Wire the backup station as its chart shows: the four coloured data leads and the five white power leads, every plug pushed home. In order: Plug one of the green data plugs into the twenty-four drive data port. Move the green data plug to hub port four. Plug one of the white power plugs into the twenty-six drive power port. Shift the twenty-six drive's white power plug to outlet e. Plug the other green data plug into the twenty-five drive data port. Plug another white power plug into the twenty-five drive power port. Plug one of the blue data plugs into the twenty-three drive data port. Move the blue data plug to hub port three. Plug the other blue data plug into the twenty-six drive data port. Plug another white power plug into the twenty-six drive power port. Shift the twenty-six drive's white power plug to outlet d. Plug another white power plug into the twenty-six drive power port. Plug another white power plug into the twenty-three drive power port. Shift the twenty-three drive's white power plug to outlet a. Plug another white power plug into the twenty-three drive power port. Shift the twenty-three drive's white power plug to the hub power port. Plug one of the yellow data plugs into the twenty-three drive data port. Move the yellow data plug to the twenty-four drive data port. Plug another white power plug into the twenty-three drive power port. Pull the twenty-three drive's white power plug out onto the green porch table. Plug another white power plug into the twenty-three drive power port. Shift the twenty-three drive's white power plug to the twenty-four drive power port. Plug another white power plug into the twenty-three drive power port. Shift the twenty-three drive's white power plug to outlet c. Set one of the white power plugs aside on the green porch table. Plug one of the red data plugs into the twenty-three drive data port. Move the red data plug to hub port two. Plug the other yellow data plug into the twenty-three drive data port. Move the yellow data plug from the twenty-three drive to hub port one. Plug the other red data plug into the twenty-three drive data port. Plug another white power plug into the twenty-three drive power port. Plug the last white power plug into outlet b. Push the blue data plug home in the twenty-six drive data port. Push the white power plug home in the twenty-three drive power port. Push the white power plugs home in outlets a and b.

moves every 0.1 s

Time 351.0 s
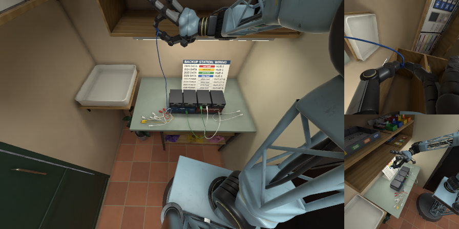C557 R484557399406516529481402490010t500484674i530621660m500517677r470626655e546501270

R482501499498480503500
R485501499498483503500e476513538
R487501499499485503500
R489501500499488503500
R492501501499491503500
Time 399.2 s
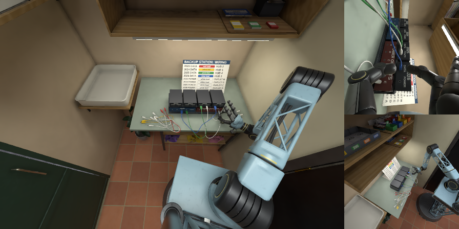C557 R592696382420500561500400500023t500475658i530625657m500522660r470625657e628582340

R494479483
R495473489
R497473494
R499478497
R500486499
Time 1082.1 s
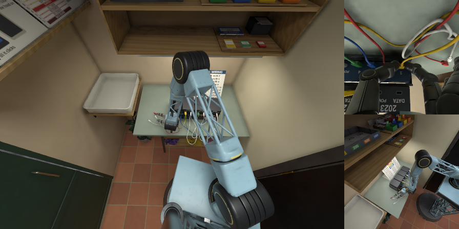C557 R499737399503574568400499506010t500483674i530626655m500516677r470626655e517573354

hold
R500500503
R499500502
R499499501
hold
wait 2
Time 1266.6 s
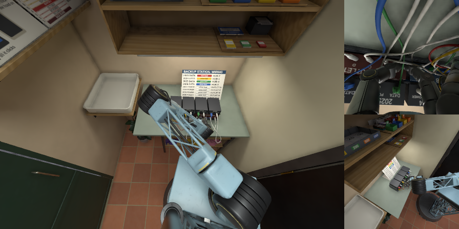C557 R556736395499565576401508491000t500488671i530625657m500506677r470619660e477609342

Rm500504499
Rm500506499
Rt500503498m500504498
Rt500504497m500500499
Rt500494501m500507502
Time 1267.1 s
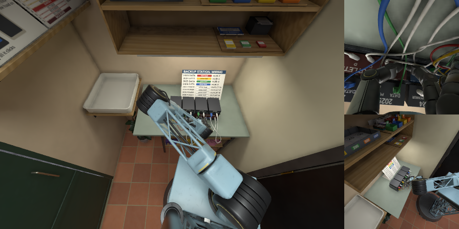C557 R556736394500565576401509492000t500491669i530625657m500512676r470619660e476609342

Rt500489501
Rt500484503
Rt500486502
Rt500497502
Rt500502503
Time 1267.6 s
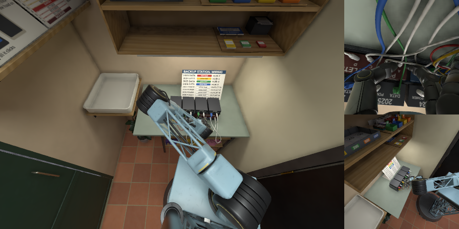C557 R556737394500565576401509492017t500477672i530625657m500518678r470619660e476609342

Rt500503503
Rt500502503
Rt500500502
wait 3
R501501500
R501503499500499499500
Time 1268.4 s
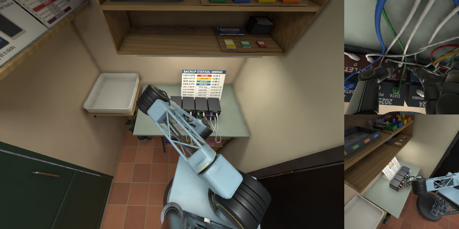C557 R556737394500565576401509492015t500479675i530625657m500518678r470619660e476609342

R501504500
R501503502
R500502504
R501502505t500499501
R501502505
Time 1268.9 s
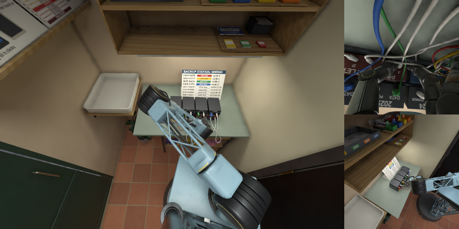C557 R556738395499565576401509491015t500480675i530625657m500518678r470619660e477610343

Rt500498502
hold
R501501501t500497502
hold
Rt500497500
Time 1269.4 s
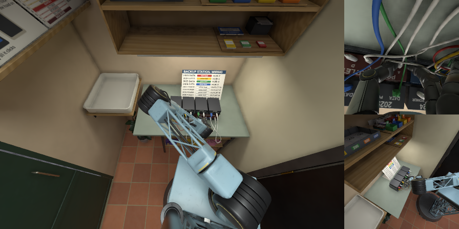C557 R556738396499565576401509491016t500479677i530625657m500518678r470619660e477610343

hold
Rt500498498
Rm500496500
Rt500500499m500483493
Rt500524492m500483493
Rt500527487m500483492
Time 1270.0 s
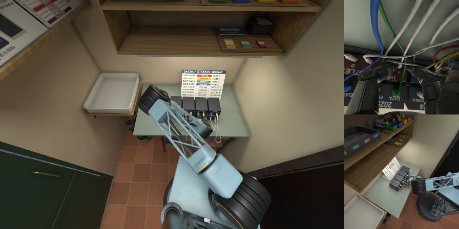C557 R556738396499565576401509491006t500482675i530625657m500512676r470619660e477610343

Rt500526488m500483492
Rm500481491
R500501500500501498500t500519490m500479490
hold
Rt500518491m500478490
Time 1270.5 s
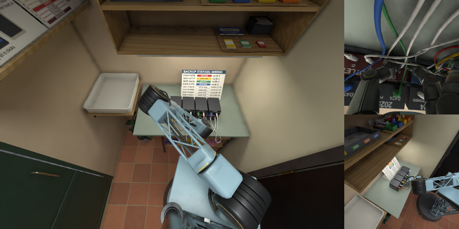C557 R556738396499565576401509491006t500487673i530625657m500515677r470619660e477610343

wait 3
R499500501
R499500502
R499500503
R500500504
R500500505
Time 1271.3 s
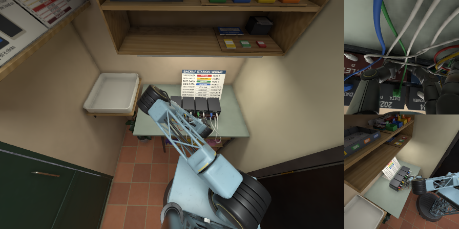C557 R556737396500565576401510491005t500487673i530625657m500515677r470619660e477610343

hold
hold
hold
R499500505
hold
hold
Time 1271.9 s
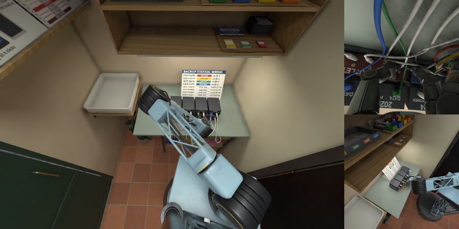C557 R556737396500565576401510491005t500487673i530625657m500516677r470619660e477610343

R500500506
R500500508
R501499510501501498500
R501499511
R501498511
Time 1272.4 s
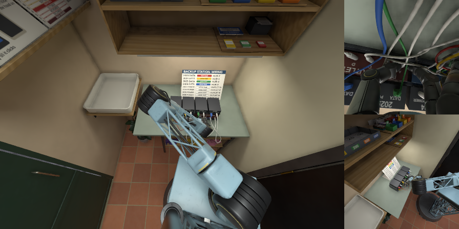C557 R557737397500565576401510491005t500488672i530625657m500517677r470619659e477610343

hold
R500500511
hold
hold
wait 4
R499500510501501500500
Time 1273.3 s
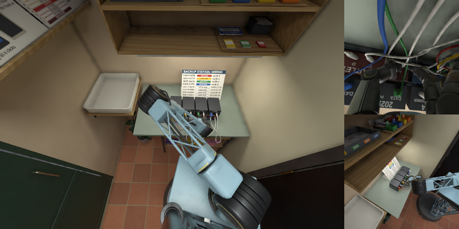C557 R557737398500565576401511491005t500489672i530625657m500517677r470620659e477610343

hold
hold
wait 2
Rt500490500m500509499
Rt500485500m500508498
Rt500485499
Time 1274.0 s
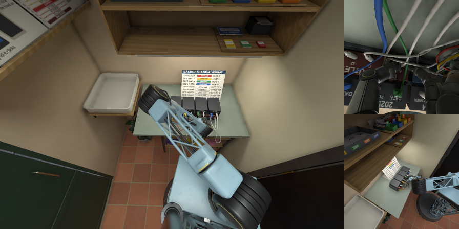C557 R557737398500565576401510491009t500487671i530625657m500519676r470620659e477610343

Rt500485500m500509500
Rt500490502m500503502
Rt500495504m500501502
Rt500499505
Rm500498501
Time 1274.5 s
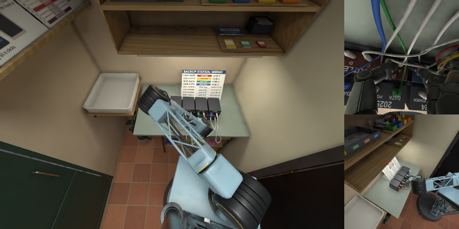C557 R556737399500564577401510491023t500480670i530625657m500526677r470619659e477610343

R501502505499502500500m500499500
hold
hold
R501502506
hold
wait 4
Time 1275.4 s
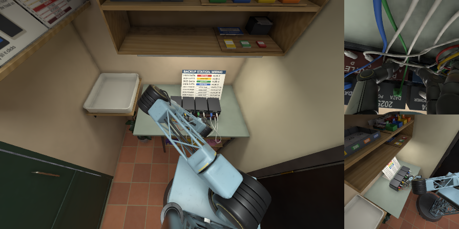C557 R557737399500564576401510492020t500482672i530625657m500525677r470619659e477609343

hold
hold
hold
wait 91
R500501502
R500500498
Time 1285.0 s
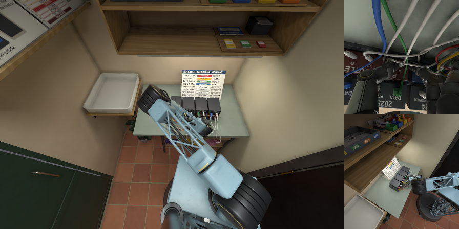C557 R557737398500564576401510492020t500481672i530625657m500525677r470619659e477609343

R500497494t500496502
R501495491t500497502
R501496494t500498502
Rt500499502
Rt500499502
Rt500499502
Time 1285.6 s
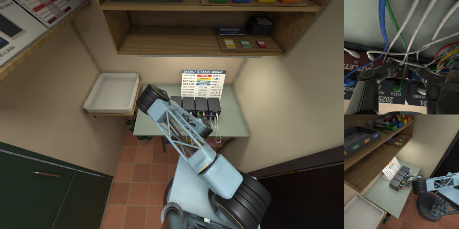C557 R556735395501565576401510492022t500480675i530625657m500525677r470618661e476608342

Rt500498502
R500500500t500498502
hold
hold
Rt500499501
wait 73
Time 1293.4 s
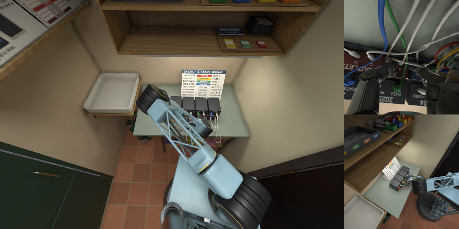C557 R556735395501565576401510492022t500480677i530625657m500525677r470618661e476608342

hold
R501495496500500500500
R500489491500499500500
R500485486e494490494
R502484482500500501500m500500501e495490495
R509486480500504504500
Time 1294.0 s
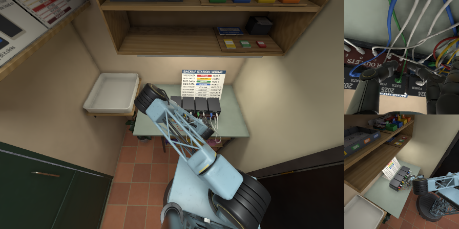C557 R557730390500565576401510492023t500479677i530624657m500525677r470617661e475605340

R517490480501507507500
R523497488501506506500
R522503497
R514504502
R505502501
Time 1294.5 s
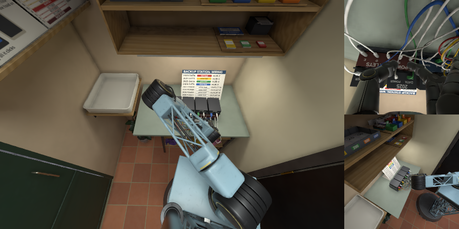C557 R566729385501564577400503499023t500479677i530624657m500525678r470617661e483605346

hold
hold
hold
R500493498t500497499m500498500r500505498
R500484495t500493499m500501500
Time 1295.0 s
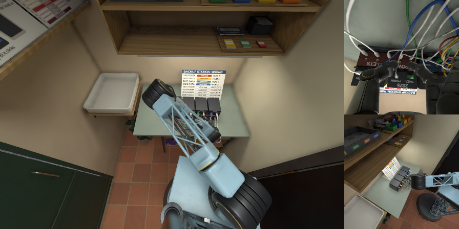C557 R566727385501564577400503499023t500478677i530624657m500524678r470620660e483604346

R500476493499500500500t500490499m500505500
R499473492497500499500t500488499m500509500r500503498e496470488
R499474493490500499500e485465478
R497477494482501498500r500502498e478463467
R498479494479502498500e482458467
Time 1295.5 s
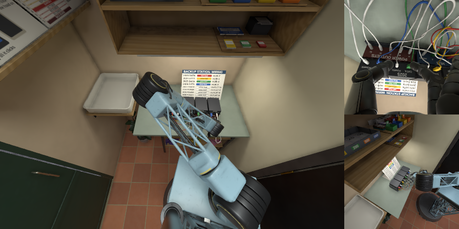C557 R565715381502576565400504498044t500466676i530624657m500532678r470624657e478589338

R498481494479502497500t500499500e497447472
R499482494480502498500e514439479
R499480494482502498500
R499478493484502499500
R498476493486503500500
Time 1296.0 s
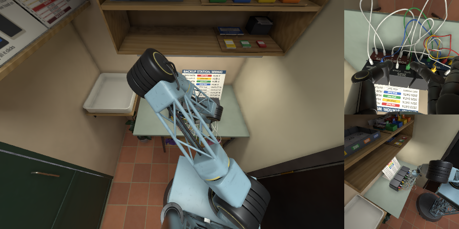C557 R564707377505591541400506499044t500465676i530624657m500533678r470625657e484561327

R498473493488503501500
R498472492491502501500
R498473493494502501500e532456479
R499475493496502502500e529463480
R499477494497502502500
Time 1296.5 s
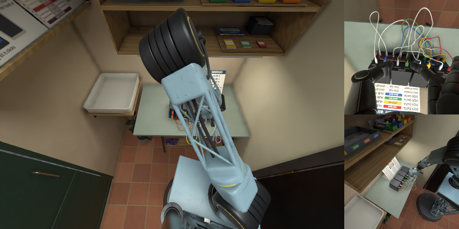C557 R563692372504596528400504503045t500465676i530624657m500533678r470625657e500536316

R499479494498502502500
R498482494498501502500
R499485495499501503500
R500491496
hold
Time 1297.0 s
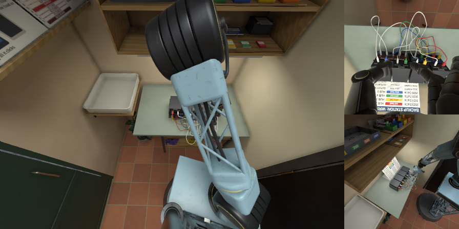C557 R562685369501596526400500504045t500465676i530624657m500533678r470625657e505527308

hold
hold
hold
hold
hold
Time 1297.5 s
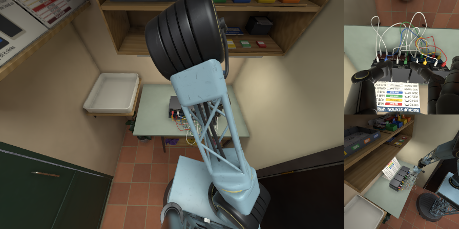C557 R562685369501597526400500504045t500465676i530624657m500533678r470625657e506527308

hold
hold
hold
hold
hold
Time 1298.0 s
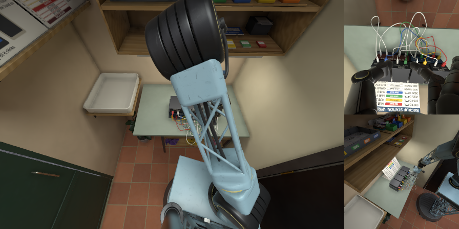C557 R562685369501597526400500504045t500465676i530624657m500533678r470625657e506527308

done
